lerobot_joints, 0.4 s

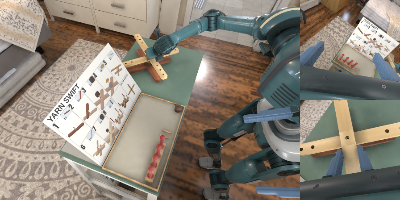R joints 63 47 -70 95 -143 101 103, 534 -358 101, 26 -53 -81, -89 -46 2, 31. L joints 40 90 21 141 -86 87 62, 336 298 463, 86 -9 -50, 1 -98 21, 110. Torso joints 446. Base. Camera 523 433 777, 1 -60 -80, -100 -5 2
{"right_j1.pos": 62.5, "right_j2.pos": 47.1, "right_j3.pos": -70.1, "right_j4.pos": 94.7, "right_j5.pos": -143.0, "right_j6.pos": 101.2, "right_j7.pos": 103.1, "right_grip.pos": 28, "left_j1.pos": 40.3, "left_j2.pos": 89.7, "left_j3.pos": 21.3, "left_j4.pos": 141.5, "left_j5.pos": -85.6, "left_j6.pos": 87.1, "left_j7.pos": 61.9, "left_grip.pos": 100, "t1.pos": 445.5, "forward.pos": 0.0, "left.pos": 0.0, "turn_left.pos": 0.0}

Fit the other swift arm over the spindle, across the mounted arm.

{"right_j1.pos": 62.1, "right_j2.pos": 46.8, "right_j3.pos": -70.4, "right_j4.pos": 92.9, "right_j5.pos": -143.7, "right_j6.pos": 99.6, "right_j7.pos": 102.6, "right_grip.pos": 0, "left_j1.pos": 40.4, "left_j2.pos": 89.6, "left_j3.pos": 21.4, "left_j4.pos": 141.5, "left_j5.pos": -85.6, "left_j6.pos": 87.2, "left_j7.pos": 61.9, "left_grip.pos": 100, "t1.pos": 445.6, "forward.pos": 0.0, "left.pos": 0.0, "turn_left.pos": 0.0}
